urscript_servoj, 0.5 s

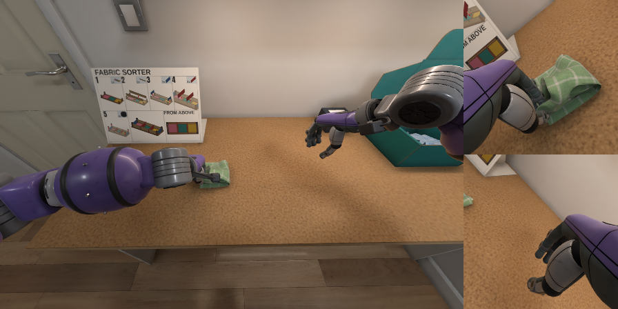R joints 103 73 -68 122 70 -64 30, 503 -241 163, 1 1 -100, 94 35 1, 32, tips 15 23 124, 21 70 125, 4 70 125, -13 71 121. L joints 92 45 -80 125 30 -85 80, 481 102 36, 0 0 -100, -100 -1 0, 0, tips 16 -43 121, 21 -57 124, 4 -58 124, -12 -55 122. Torso joints 364. Base. Head 0 46. Camera 186 0 464, 70 0 -72, 0 -100 0
servoj([1.8035, 1.2743, -1.1801, 2.1210, 1.2270, -1.1133, 0.5290]) # right
rq_move(170) # right
set_thumb([0.015, 0.023, 0.124]) # right
set_index([0.021, 0.070, 0.125]) # right
set_middle([0.004, 0.070, 0.125]) # right
set_ring([-0.013, 0.071, 0.121]) # right
servoj([1.5973, 0.7807, -1.4027, 2.1845, 0.5215, -1.4898, 1.3909]) # left
rq_move(255) # left
set_thumb([0.016, -0.043, 0.121]) # left
set_index([0.021, -0.057, 0.124]) # left
set_middle([0.004, -0.058, 0.124]) # left
set_ring([-0.012, -0.055, 0.122]) # left
set_torso([0.364])
set_base([0.000, 0.000, 0.0000])
set_head([0.0003, 0.8015])

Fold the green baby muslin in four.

servoj([1.5881, 0.7977, -1.4045, 2.2020, 0.5137, -1.4877, 1.3942]) # left
rq_move(253) # left
set_thumb([0.016, -0.047, 0.120]) # left
set_index([0.021, -0.052, 0.122]) # left
set_middle([0.004, -0.057, 0.124]) # left
set_ring([-0.012, -0.056, 0.122]) # left
set_head([0.0003, 0.8041])
